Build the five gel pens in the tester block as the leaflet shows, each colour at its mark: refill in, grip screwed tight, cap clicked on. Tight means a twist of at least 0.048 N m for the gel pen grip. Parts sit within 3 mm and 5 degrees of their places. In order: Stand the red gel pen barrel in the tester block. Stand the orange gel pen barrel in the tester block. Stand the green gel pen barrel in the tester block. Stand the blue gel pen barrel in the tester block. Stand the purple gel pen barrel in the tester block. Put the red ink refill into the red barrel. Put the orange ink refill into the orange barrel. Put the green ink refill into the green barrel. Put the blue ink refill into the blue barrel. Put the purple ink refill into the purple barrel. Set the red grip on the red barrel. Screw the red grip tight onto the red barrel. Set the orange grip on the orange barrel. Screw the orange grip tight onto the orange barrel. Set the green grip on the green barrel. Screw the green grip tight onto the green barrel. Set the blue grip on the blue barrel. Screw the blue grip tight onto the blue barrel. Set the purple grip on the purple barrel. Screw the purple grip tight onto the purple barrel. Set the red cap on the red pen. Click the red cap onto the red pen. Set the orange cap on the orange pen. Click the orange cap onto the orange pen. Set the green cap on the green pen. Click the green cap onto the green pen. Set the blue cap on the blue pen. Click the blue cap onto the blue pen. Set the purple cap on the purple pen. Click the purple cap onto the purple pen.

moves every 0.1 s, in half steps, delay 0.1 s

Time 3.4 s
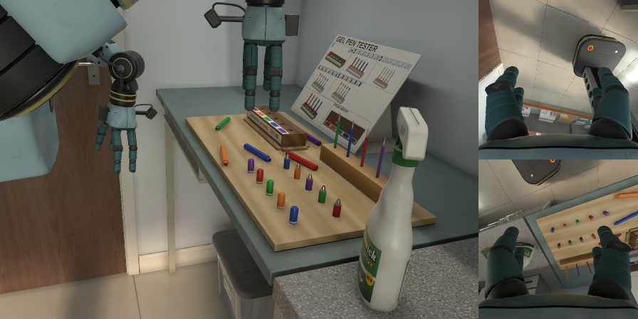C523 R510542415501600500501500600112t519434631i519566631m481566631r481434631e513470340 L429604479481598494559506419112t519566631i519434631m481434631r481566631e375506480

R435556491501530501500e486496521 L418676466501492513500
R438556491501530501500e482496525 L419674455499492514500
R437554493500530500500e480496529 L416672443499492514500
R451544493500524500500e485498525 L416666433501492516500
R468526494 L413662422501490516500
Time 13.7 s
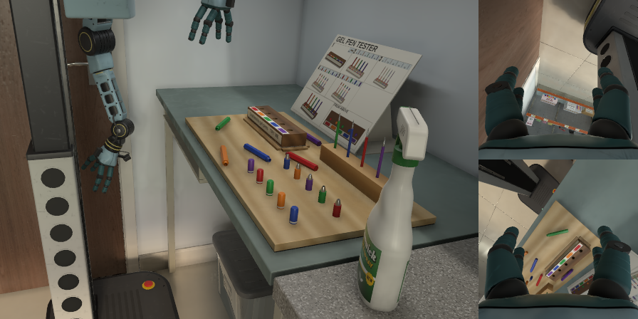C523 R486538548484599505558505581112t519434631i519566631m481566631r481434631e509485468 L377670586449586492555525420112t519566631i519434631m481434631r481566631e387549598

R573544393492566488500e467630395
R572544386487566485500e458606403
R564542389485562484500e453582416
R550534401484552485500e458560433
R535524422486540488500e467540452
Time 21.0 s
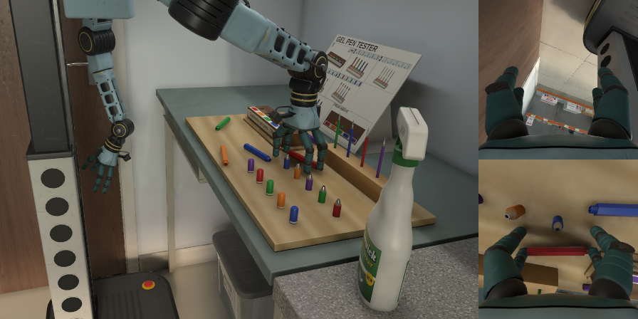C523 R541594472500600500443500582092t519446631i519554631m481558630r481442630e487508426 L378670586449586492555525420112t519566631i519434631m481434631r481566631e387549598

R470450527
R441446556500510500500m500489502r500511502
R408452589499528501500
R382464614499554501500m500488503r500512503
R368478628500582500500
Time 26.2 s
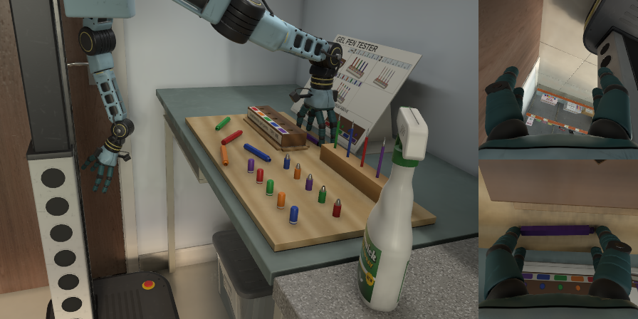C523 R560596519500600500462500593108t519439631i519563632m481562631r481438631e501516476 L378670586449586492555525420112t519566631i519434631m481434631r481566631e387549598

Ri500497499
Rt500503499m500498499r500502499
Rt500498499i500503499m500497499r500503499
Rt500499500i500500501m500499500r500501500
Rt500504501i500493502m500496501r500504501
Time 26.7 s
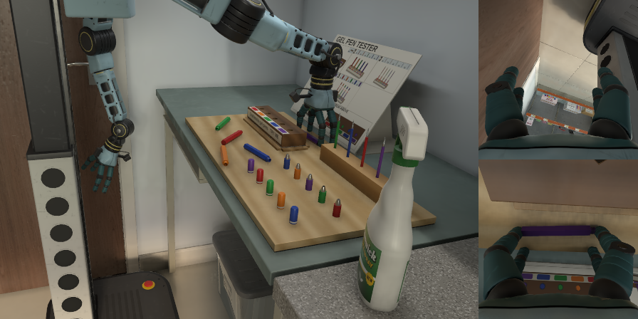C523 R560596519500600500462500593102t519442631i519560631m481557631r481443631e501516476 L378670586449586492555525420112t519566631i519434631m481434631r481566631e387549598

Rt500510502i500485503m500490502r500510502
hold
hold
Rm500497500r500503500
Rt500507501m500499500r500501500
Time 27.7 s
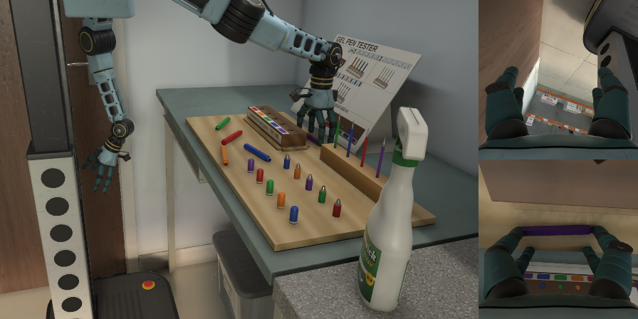C523 R560595519500600500462500593099t519444631i519558632m481550633r481452633e501516476 L378670586449586492555525420112t519566631i519434631m481434631r481566631e387549598

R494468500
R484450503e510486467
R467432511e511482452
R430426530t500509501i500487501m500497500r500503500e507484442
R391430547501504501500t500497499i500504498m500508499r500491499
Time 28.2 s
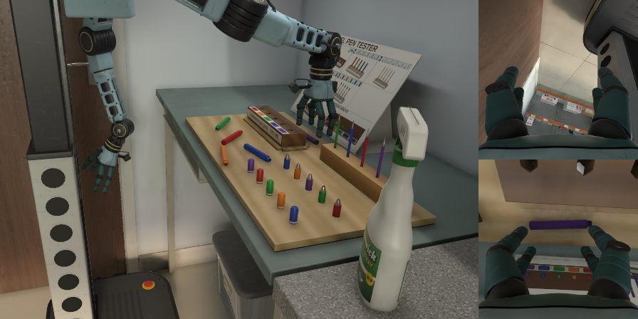C523 R558588520501600500462501593085t519449632i519550633m481546633r481454633e503514470 L378670586449586492555525420112t519566631i519434631m481434631r481566631e387549598

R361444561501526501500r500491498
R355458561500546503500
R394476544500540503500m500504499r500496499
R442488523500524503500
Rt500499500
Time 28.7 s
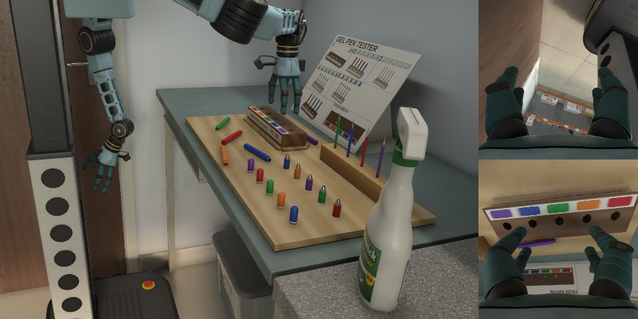C523 R535577531501600500479501598091t519446631i519554632m481553632r481446631e502515462 L377670586449586492555525420112t519566631i519434631m481434631r481566631e387549598

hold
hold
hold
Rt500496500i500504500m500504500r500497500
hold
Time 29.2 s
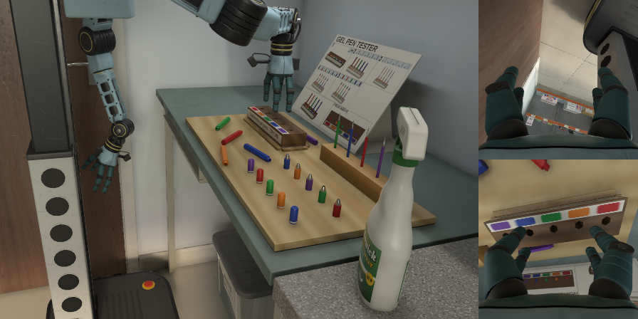C523 R532577532500600500483500599093t519445631i519554631m481554631r481445631e501515462 L378670586449586492555525420112t519566631i519434631m481434631r481566631e387549598

Rr500497500
hold
R499496499
R499482499
R499464499
R499446499
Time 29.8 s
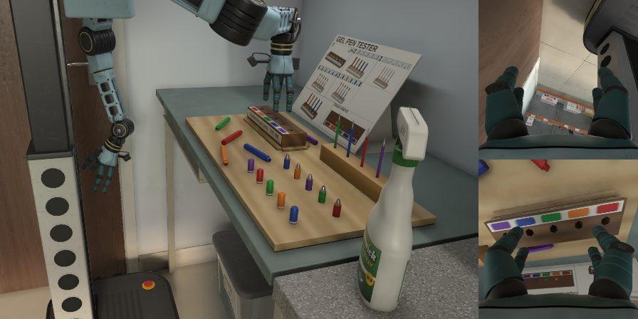C523 R532575532500600500483500599101t519441631i519558631m481558631r481442631e502515462 L378670586449586492555525420112t519566631i519434631m481434631r481566631e387549598

R499434499
R499426499
R497424500
R497442500
hold
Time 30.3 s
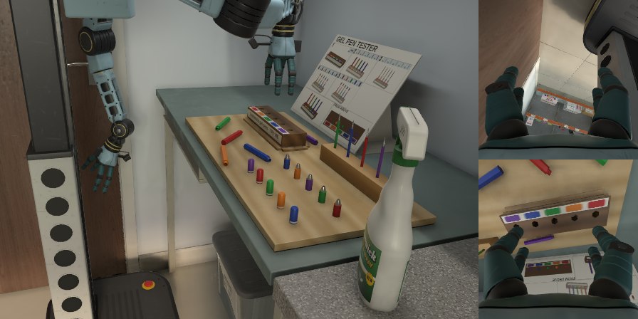C523 R533563531500600500483500599101t519441631i519558631m481558631r481442631e503511461 L378670586449586492555525420112t519566631i519434631m481434631r481566631e387549598

hold
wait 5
R497500497
hold
hold
hold
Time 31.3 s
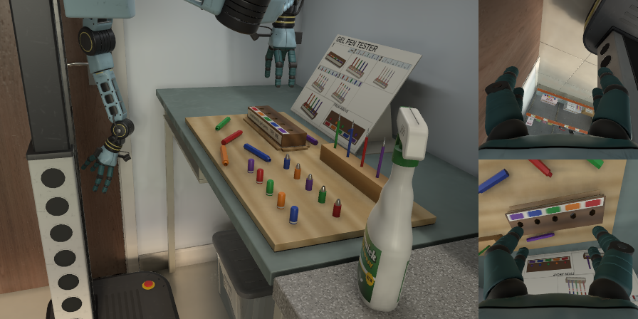C523 R532559531500600500483500599101t519441631i519558631m481558631r481442631e504510461 L378670586449586492555525420112t519566631i519434631m481434631r481566631e387549598

R519514488500496500500t500493500i500508500m500508500r500492500
R544532477500490500500
R574558463500482500500
R596578451501476499500
R606594447501472499500
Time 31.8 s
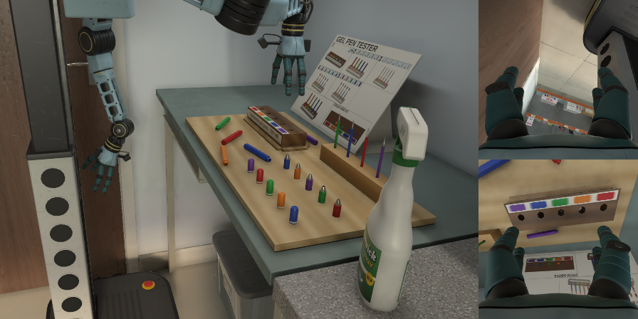C523 R540565528499600500477500597112t519434631i519566631m481566631r481434631e504510461 L377670586449586492555525420112t519566631i519434631m481434631r481566631e387549598

R603600447500472497500
R579592459500478497500
R548576473500484497500
R522548486
R507524493
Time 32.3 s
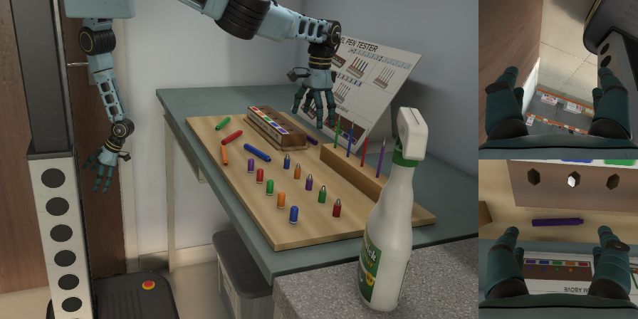C523 R557584520498600500462499592112t519434631i519566631m481566631r481434631e503513468 L378670586449586492555525420112t519566631i519434631m481434631r481566631e387549598

hold
R499502499500500497500
R499500499
hold
R499512499
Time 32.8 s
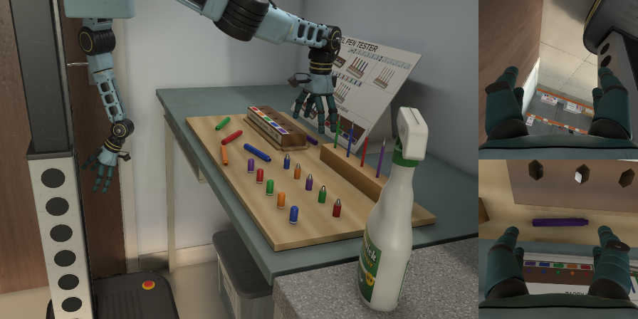C523 R558586519500600500461500592112t519434631i519566631m481566631r481434631e503514469 L378670586449586492555525420112t519566631i519434631m481434631r481566631e387549598

R499532501
R500548503
R500552503
R499542501
R497526500
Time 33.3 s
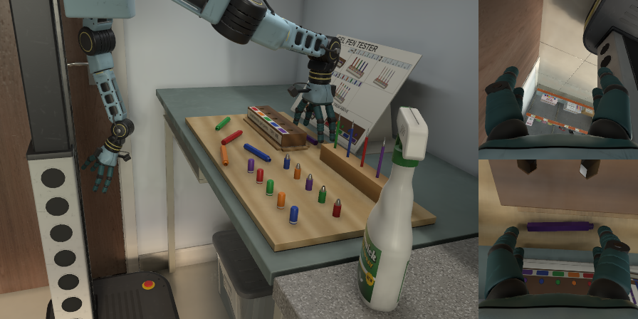C523 R558593520500600500461500592112t519434631i519566631m481566631r481434631e502516472 L378670586449586492555525420112t519566631i519434631m481434631r481566631e387549598

hold
hold
Rt500511500i500488500m500488500r500512500
Rt500503501i500495502m500495502r500505502
Rt500502499i500497499m500497499r500503499
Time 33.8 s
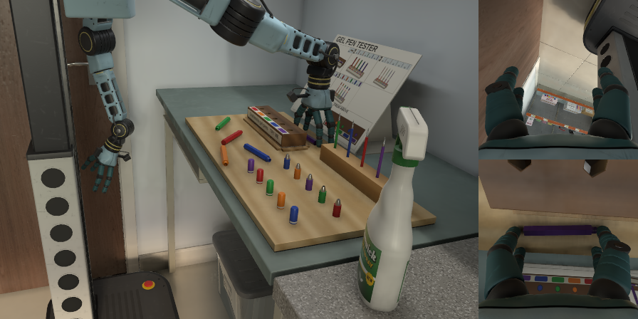C523 R558596520500600500461500592105t519440632i519561632m481561632r481439632e501517474 L378670586449586492555525420112t519566631i519434631m481434631r481566631e387549598

Rt500503499i500498499m500498499r500503499
Rt500503499i500499499m500498499r500502499
Rt500504500i500497500m500496500r500504500
Rt500501500i500499500m500499500r500501500
Rt500505501i500493501m500494501r500506501
Rt500508501i500488502m500490502r500511502
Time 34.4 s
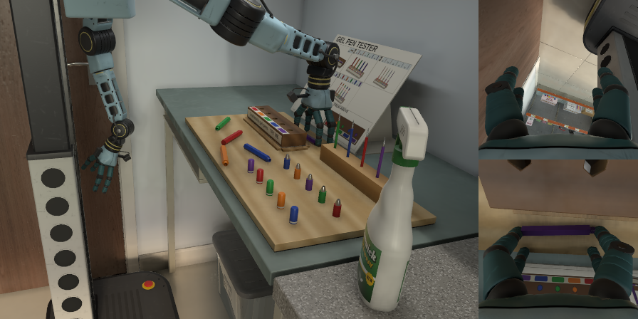C523 R558596520500600500461500592101t519442631i519560631m481557631r481443631e501517474 L378670586449586492555525420112t519566631i519434631m481434631r481566631e387549598

hold
Rt500508501i500488502m500492501r500509501
Rt500509501i500487502m500496500r500504500
Ri500488502m500499500
Rr500501500
Rt500507501i500488502m500501500r500499500
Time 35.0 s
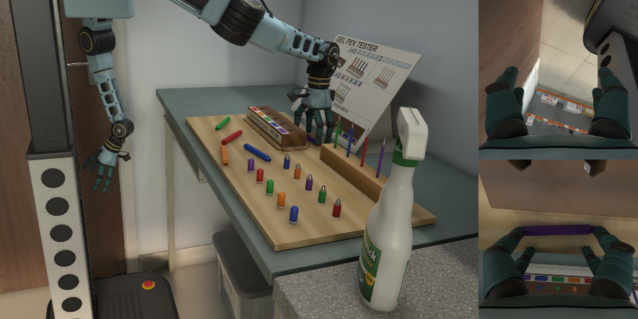C523 R558595520500600500461500592098t519445631i519559631m481548633r481453633e501517474 L378670586449586492555525420112t519566631i519434631m481434631r481566631e387549598

Rt500505502i500490502m500503500r500497500
Rt500504501i500492501m500506499r500494499
R499494499
R499488499t500507501i500487502m500500499r500503500
R499478499m500494501r500506501
R496468498500502500500t500508501i500486503r500507501
R490446501500512500500
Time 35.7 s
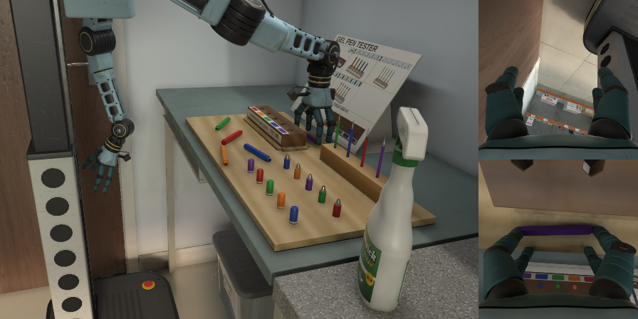C523 R558594520500600500461500592098t519444631i519559631m481550632r481451632e501516473 L378670586449586492555525420112t519566631i519434631m481434631r481566631e387549598

R480426507500528500500i500487502e512476462
R446412524500552500500t500506501i500488502m500500499r500499500
R409408542501572501500t500505501i500490502m500502500r500497500
R372422559500586503500t500504501i500492502m500504500r500496500
R349442569500594503500t500504501i500493501m500505499r500495499
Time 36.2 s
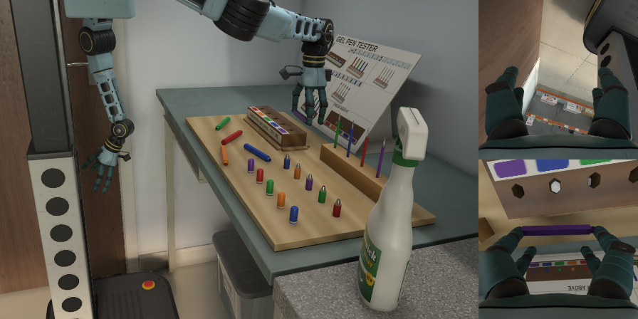C523 R552580523501600500484500599098t519444631i519559631m481546633r481454633e503513464 L378670586449586492555525420112t519566631i519434631m481434631r481566631e387549598

R338466577500598503500t500505501i500490502m500502500r500499500
R332486579500600503500t500508501i500487502m500497500r500503500
R332506579500600503500r500505500
R335524579501598501500m500496500
R340548577501598501500m500498500r500502500
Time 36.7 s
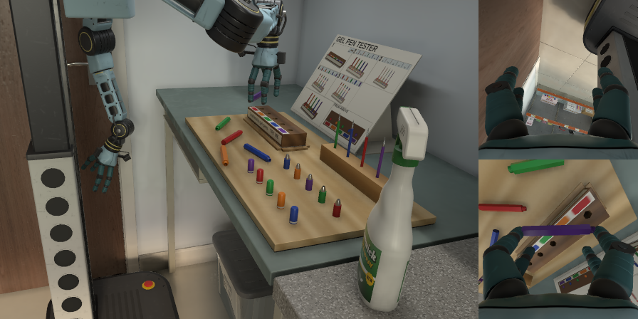C523 R520573538501600499549500587098t519444631i519559631m481548633r481453633e499520465 L378670586449586492555525420112t519566631i519434631m481434631r481566631e387549598

R352568569501594501500t500505501i500490502m500502500r500498500
R385582552501584501500t500504501i500492502m500505500r500495500e447560545
R423588534501570501500t500503501i500494501m500506499r500494499
R458578516503546500500t500503501i500495501m500505499r500494499
R481564506i500494502m500501500r500499500
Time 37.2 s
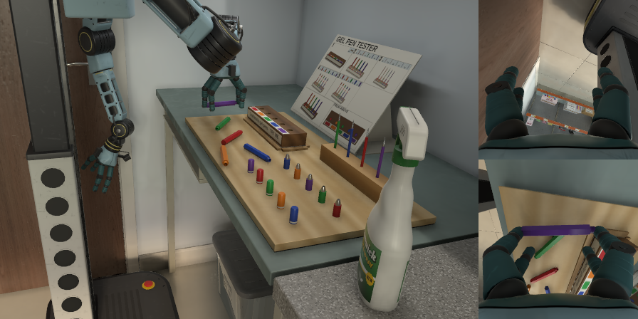C523 R494587551500600499591500542099t519443631i519559631m481550633r481451633e489533475 L377670586450586492555525420112t519566631i519434631m481434631r481566631e387549598

R493540498t500501500i500498500m500498500r500502500
Rt500499500i500501500m500498501r500502501
Rt500497500i500503500m500501501r500499501
Rt500495500i500505500m500505501r500496501
Rt500491500i500506500m500512500r500487500
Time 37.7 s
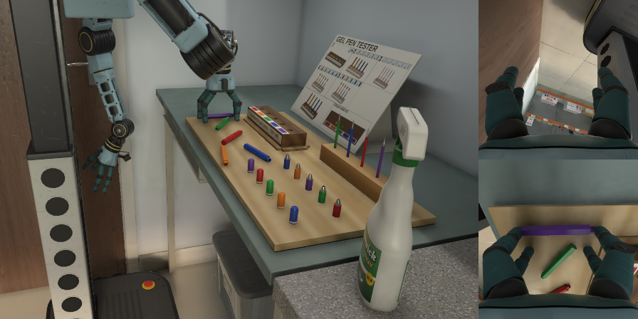C523 R491595552500600500595500532103t519441631i519561631m481551633r481450633e486536476 L378670586449586492555525420112t519566631i519434631m481434631r481566631e387549598

Rt500494500m500512499r500487499
Rm500509498r500489498
Rm500505498
Rm500503499
hold
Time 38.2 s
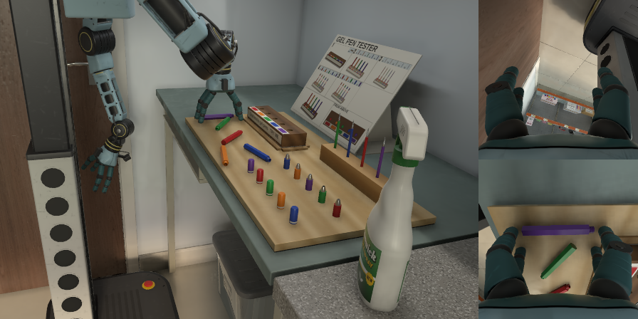C523 R492595552500600500595500532112t519434631i519567631m481564632r481436632e486536476 L378670586449586492555525420112t519566631i519434631m481434631r481566631e387549598

hold
R499488499r500499500
R499476499
R499468499
R499470499
hold
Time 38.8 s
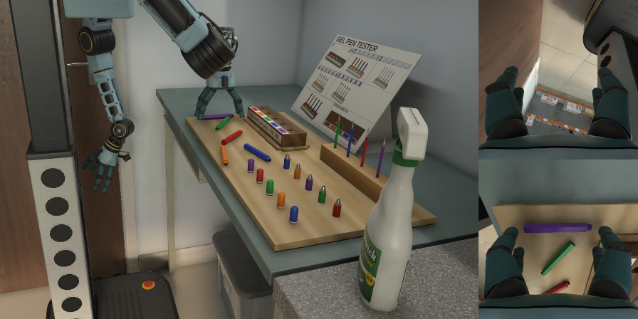C523 R492592552500600500595500532112t519434631i519567631m481566631r481434631e486535475 L378670586449586492555525420112t519566631i519434631m481434631r481566631e387549598

hold
R499496499
hold
hold
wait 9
R504494478t500513501i500487501m500488500r500512500
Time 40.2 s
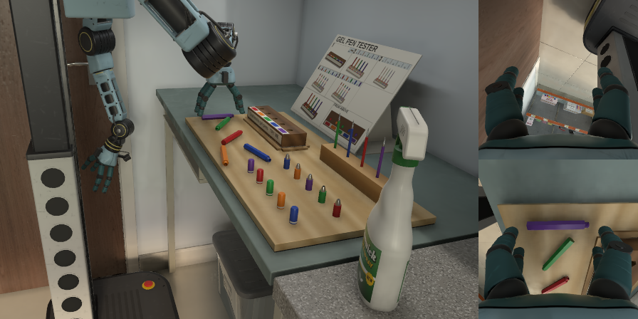C523 R492590552500600500595500532112t519434631i519567631m481566631r481434631e487535475 L378670586449586492555525420112t519566631i519434631m481434631r481566631e387549598

R512490457
R517488441500504500500t500512500i500488500m500490499r500510499
R520488433500510500500t500510499i500490499m500491499r500509499
R520490433499522501500t500510498i500490499m500490499r500510499
R520490436499534501500t500511491i500489494m500489495r500511495
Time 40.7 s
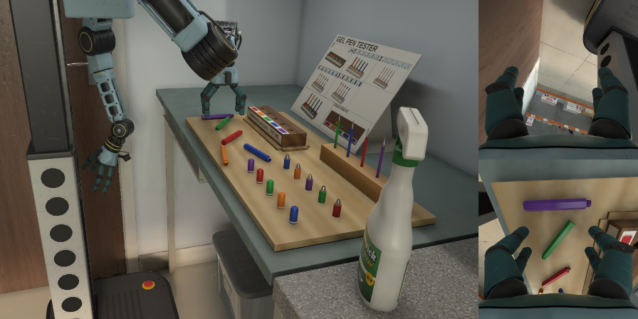C523 R495588543500600501596500529083t519451631i519551631m481551631r481448631e488534468 L378670586449586492555525420112t519566631i519434631m481434631r481566631e387549598

R519492437499542501500t500515485i500487488m500488489r500512489
R517492439499546499500t500515484i500483483m500482483r500518483e494494446
R517492439499548499500t500512487i500486485m500485484r500515484
R517494439500548500500t500509492i500490489m500489488r500511488
R520494439500548500500t500508496i500492493m500492493r500508493
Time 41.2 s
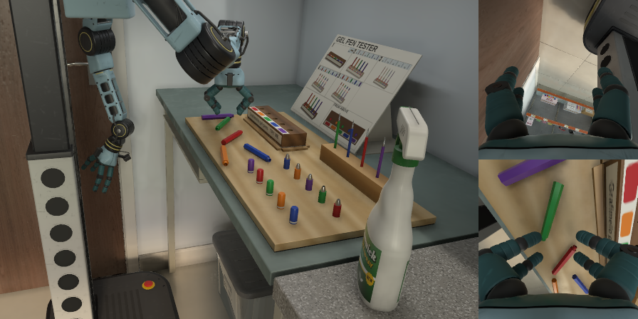C523 R499586531500600500600500499041t519473612i519529614m481529615r481470615e486534456 L378670586449586492555525420112t519566631i519434631m481434631r481566631e387549598

R520496439500548500500t500505498i500492496m500492496r500508496
R520500439500548500500t500503499i500493498m500493498r500505498
R517506441499546501500t500503499i500497499m500498499r500502499
R512518451497540500500t500502499i500498499m500498499r500502499
R509530465497532500500t500503499i500496498m500496498r500505498
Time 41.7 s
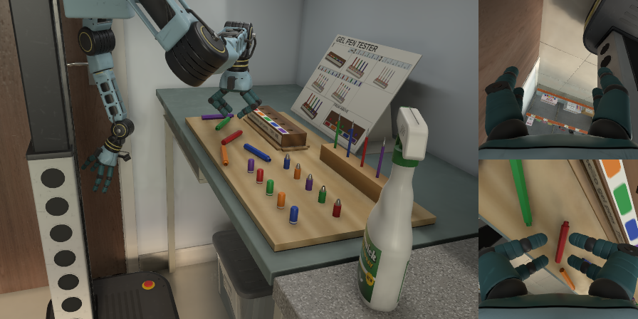C523 R503587518500600500594500466025t519480609i519521609m481521609r481478609e483532445 L378670586449586492555525420112t519566631i519434631m481434631r481566631e387549598

R505526479499520499500t500501500i500498499m500498499r500502499
Rt500502499i500496498m500496498r500503498
Rt500500501i500501501m500500501r500500501
Ri500501501
Rt500499501
hold
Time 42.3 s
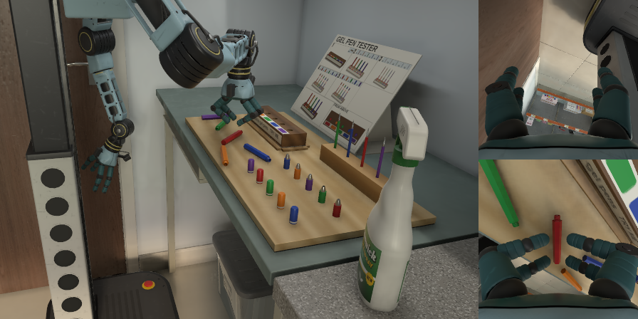C523 R504590515500600499590500456021t519481609i519519609m481518609r481481609e481533443 L378670586449586492555525420112t519566631i519434631m481434631r481566631e387549598

R497508503500502500500
R497522506500504500500
R495534507
R497540506500504500500
R499538501
R499534501
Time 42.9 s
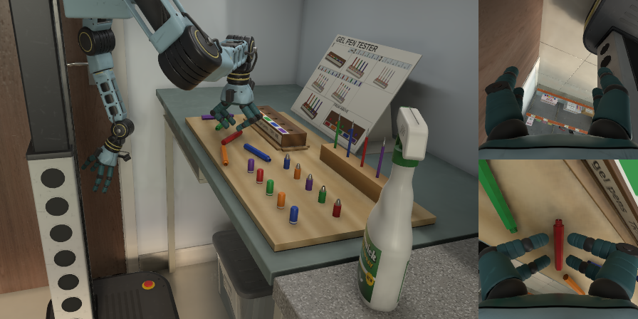C523 R504595516500600499589500454022t519481609i519519609m481519609r481481609e480534444 L378670586449586492555525420112t519566631i519434631m481434631r481566631e387549598

R497524500
hold
hold
hold
R499500499t500505500i500495500m500495500r500505500
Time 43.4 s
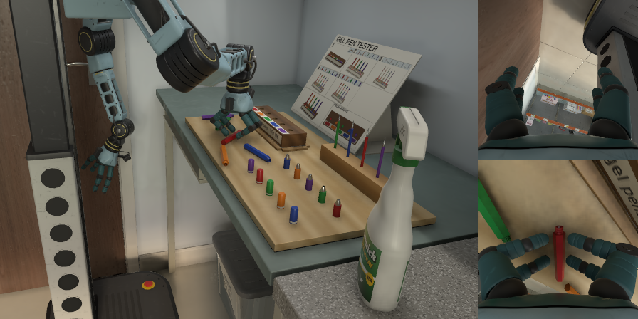C523 R504600516500600499588500453022t519481609i519519609m481519609r481481609e479535445 L378670586449586492555525420112t519566631i519434631m481434631r481566631e387549598

hold
Rt500505500i500495500m500495500r500505500
Rt500505500i500495500m500495500r500505500
Rt500505500i500495500m500495500r500505500
Rt500505500i500495500m500495500r500505500
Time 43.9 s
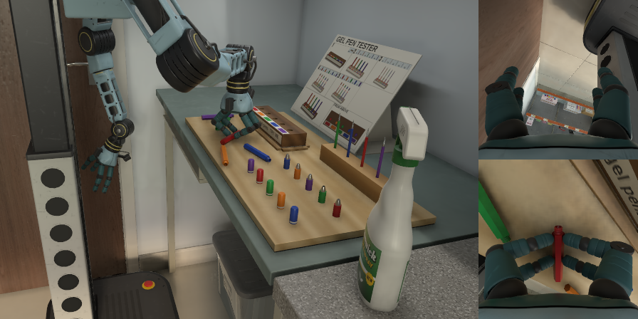C523 R504600516500600499588500453009t519488609i519513609m481513609r481487609e479535445 L378670586449586492555525420112t519566631i519434631m481434631r481566631e387549598

Rt500502498i500498498m500497498r500502498
Rt500502497i500496496m500496496r500504496
hold
Ri500496497m500497497
Rm500497498r500503498
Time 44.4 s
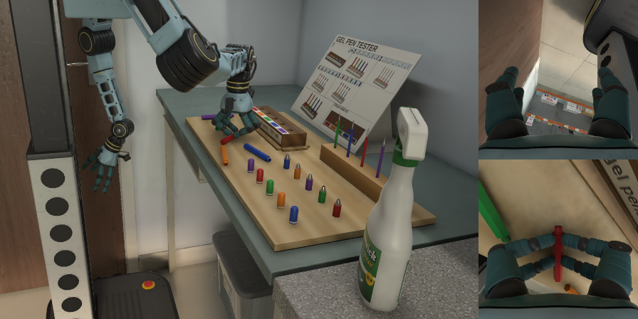C523 R504600516500600499588500453006t519489608i519511608m481511608r481489608e479535445 L378670586449586492555525420112t519566631i519434631m481434631r481566631e387549598

hold
Rt500503499i500496498m500496498r500504498
Rt500503498i500495497m500495497r500505497
Ri500494497m500494496
R499498499t500504498i500494496r500506496
R499496499t500504497i500493495m500493495
R499490499r500507495
R500480500504500499500t500505497i500492495m500492495r500508495
R503462506516502494500
R508448515532504490500t500506497i500491494m500491494r500509494
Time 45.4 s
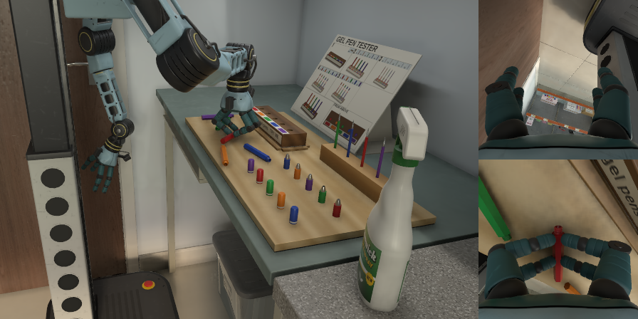C523 R504599516500600500588500453005t519490608i519511608m481510608r481489608e479535444 L378670586449586492555525420112t519566631i519434631m481434631r481566631e387549598

R514440528549504483500e482474438
R522438539563504478500t500506495i500490492m500490492r500510492e474470432
R527438551572502472500
R530440557575502467500t500507494i500489491m500489491r500511491
R534442561576502461500
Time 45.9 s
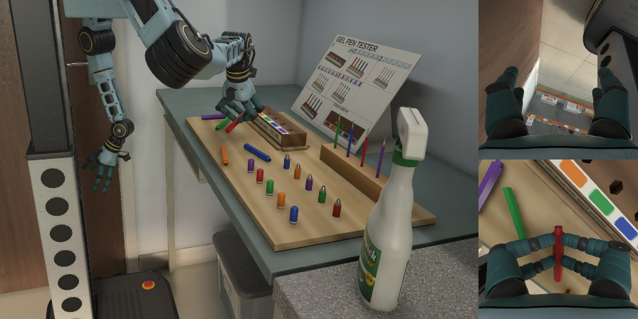C523 R508587523512594532587505452005t519490608i519511608m481510608r481489608e475531434 L378670586449586492555525420112t519566631i519434631m481434631r481566631e387549598

R535444565574504457500
R536446570570508453500
R535448571568512450500
R536452573566516448500
R535456571565522447500
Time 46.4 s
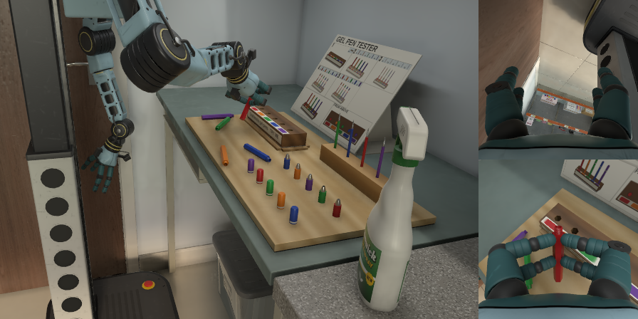C523 R516576537537561571587504451004t519490608i519511608m481510608r481489608e466533429 L378670586449586492555525420112t519566631i519434631m481434631r481566631e387549598

R535462571564526448500
R533474567561530451500
R526496552549528461500
R514516536534522472500
R505520520
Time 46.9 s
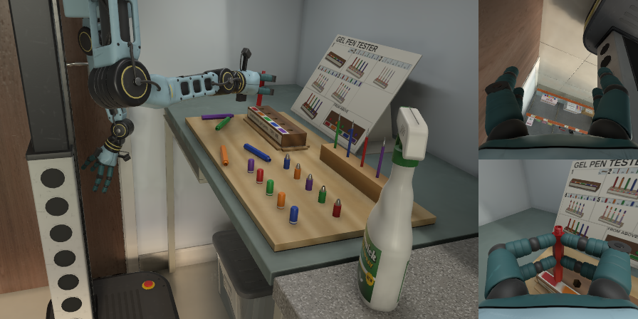C523 R524567552561511578579500439004t519490608i519511608m481510608r481489608e444549450 L377670586450586492555525420112t519566631i519434631m481434631r481566631e387549598

hold
hold
hold
hold
hold
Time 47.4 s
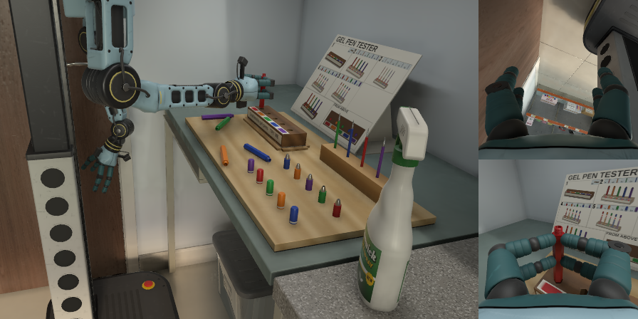C523 R525570554566501575575500434005t519490608i519511608m481510608r481489608e438552459 L377670586449586492555525420112t519566631i519434631m481434631r481566631e387549598

R499502501
R500504503500502497500
R500506503
R500506500
R499510499
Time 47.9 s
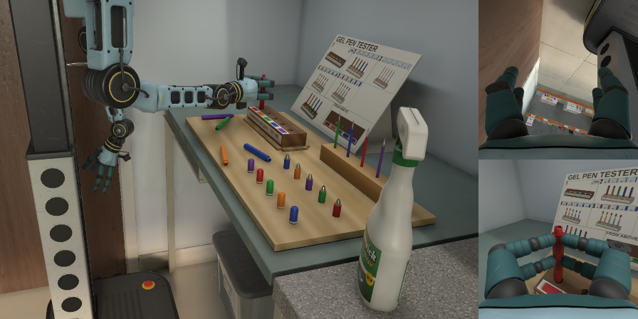C523 R525570555567500575575499433005t519490608i519511608m481510608r481489608e437552460 L377670586449586492555525420112t519566631i519434631m481434631r481566631e387549598

R499512499
R499512499t500507495i500488491m500488491r500512491
hold
hold
hold
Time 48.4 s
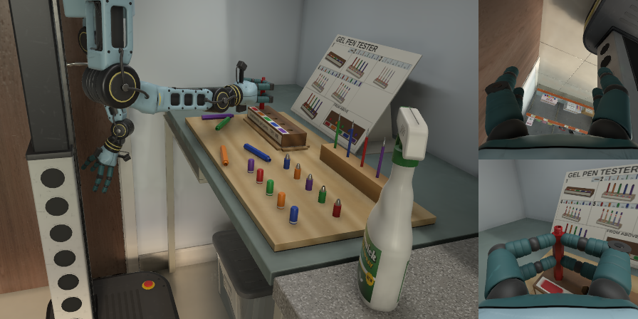C523 R525572555567500575575499433005t519490608i519511608m481510608r481489608e437552461 L377670586449586492555525420112t519566631i519434631m481434631r481566631e387549598

hold
R499516499
R499532499
R499542499
R500538500t500506496i500491493m500491493r500509493
R499526499t500502499i500497498m500497498r500503498
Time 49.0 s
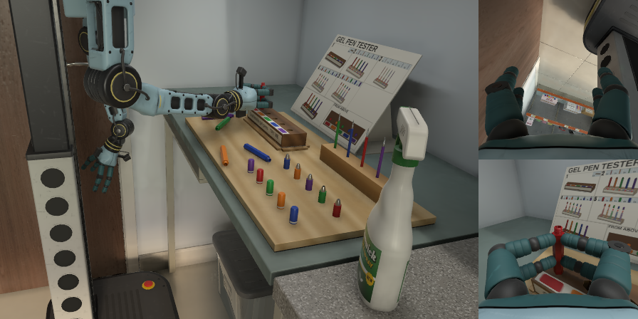C523 R525577555567500575575499433005t519490608i519511608m481510608r481489608e438552462 L378670586449586492555525420112t519566631i519434631m481434631r481566631e387549598

Rt500499500i500501500m500501500r500499500
Rt500497500i500503500m500503500r500497500
Rt500495500i500505500m500505500r500494500
Rt500491500i500509500m500509500r500491500
Rt500493501i500507501r500493501
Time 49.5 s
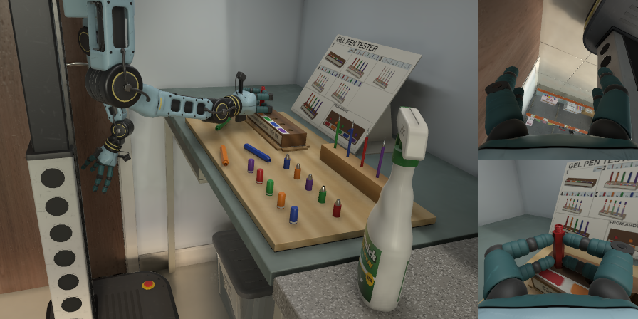C523 R525580555567500575575499433012t519486608i519514608m481514608r481485608e438552463 L377670586449586492555525420112t519566631i519434631m481434631r481566631e387549598

Rm500505501
hold
hold
R489488488t500501500i500499500m500499500r500501500
R480478475494498497500
R471474456465498483500
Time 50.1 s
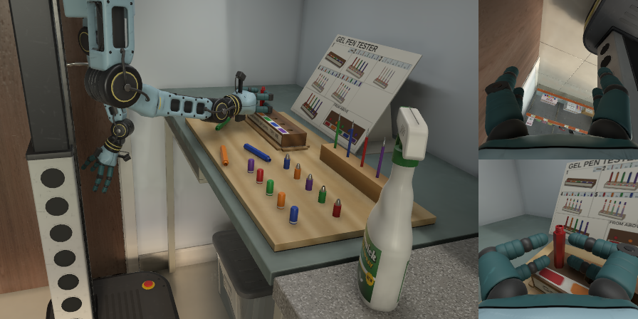C523 R524579554567500575575499433023t519480609i519520609m481520609r481480609e438552463 L377670586449586492555525420112t519566631i519434631m481434631r481566631e387549598

R466478439432494467500
R467484425406488453500
R469490418394482445500
R470496416388474442500e558442364
R472498415388466442500e593424362
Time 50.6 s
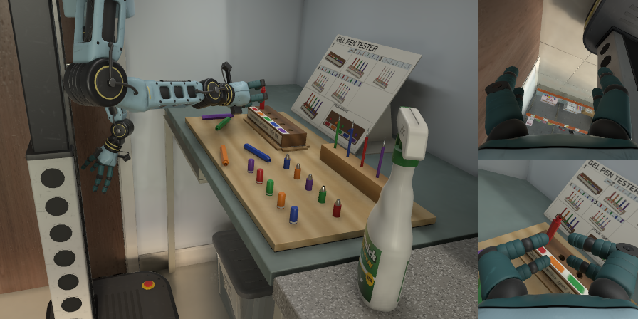C523 R518576541564522573571448454022t519481609i519519609m481519609r481481609e435548445 L377670586449586492555525420112t519566631i519434631m481434631r481566631e388549598

R475502415388456445500e620402367
R475504412389448446500e630384388
R475506412391440451500
R475508410393434454500
R475510410397428458500
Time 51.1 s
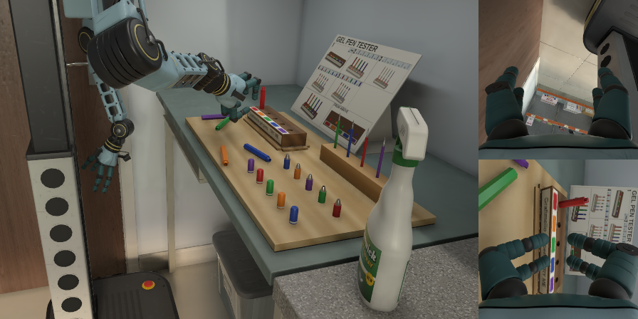C523 R512577524556553564544416530022t519481609i519519609m481519609r481481609e456529421 L377670586449586492555525420112t519566631i519434631m481434631r481566631e387549598

R476510408399422462500
R476510411403414467500
R476510411407408471500
R476512414412402477500
R475512415417398483500
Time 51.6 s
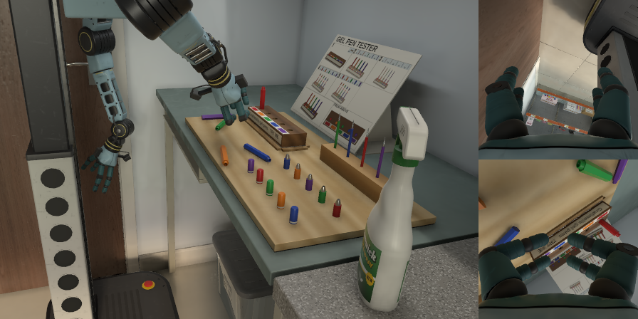C523 R507579506541578546488454588022t519481609i519519609m481519609r481481609e470507412 L378670586449586492555525420112t519566631i519434631m481434631r481566631e387549598

R475512415423392489500
R476514417427388493500
R476516417432384499500
R477518418437382505500
R477520418444380513500
